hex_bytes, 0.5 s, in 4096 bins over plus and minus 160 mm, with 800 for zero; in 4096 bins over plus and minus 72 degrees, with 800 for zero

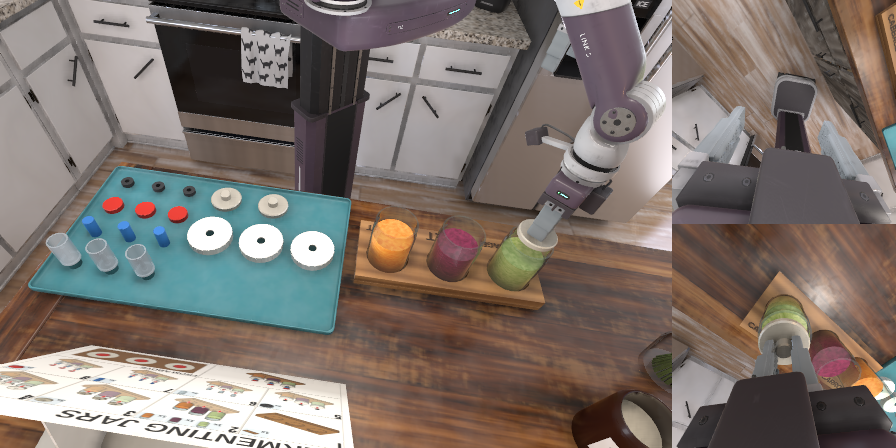R 388 472 415, 1 100 -1, -72 -1 -69, 21. L 494 341 766, 0 100 0, -77 0 -63, 94. Base. Camera 641, 6 76 64, 100 -8 0

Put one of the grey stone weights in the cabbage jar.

7F780889C800800800DFB800800800800800800000800800800
